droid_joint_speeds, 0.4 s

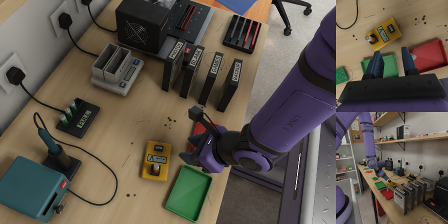R joints -42 40 0 140 -131 36 0, 621 166 115, 58 -7 -81, -12 -99 0, 40. Camera 637 439 719, 11 -50 -86, -93 -36 9

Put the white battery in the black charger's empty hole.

[0.05, 0.12, 0.06, 0.17, 0.10, 0.14, 0.37, 0.57]
